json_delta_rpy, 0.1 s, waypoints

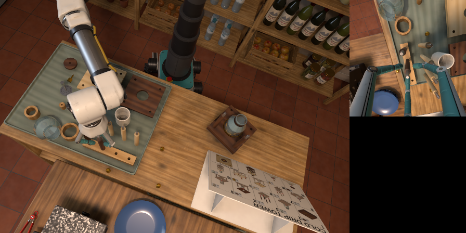R 677 -371 146, 0 0 -100, -44 90 0, 34, tips 0 -23 200, 20 12 199, -20 12 199. Base. Camera 952 -238 1037, -39 14 -91, 1 99 15

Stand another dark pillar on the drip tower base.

{"arm": {"position": {"x": 0.1, "y": -0.1, "z": 0.1}, "rotation": {"roll": 0.1, "pitch": 0.0, "yaw": -0.1}, "grip": 0.08, "thumb": {"thumb_x": 0.0, "thumb_y": 10.0, "thumb_z": -1.0}, "index": {"index_x": -9.0, "index_y": -5.0, "index_z": 0.0}, "middle": {"middle_x": 9.0, "middle_y": -5.0, "middle_z": 0.0}}, "base": {"forward": 0.1, "left": -0.5, "turn_left": 0.0}}
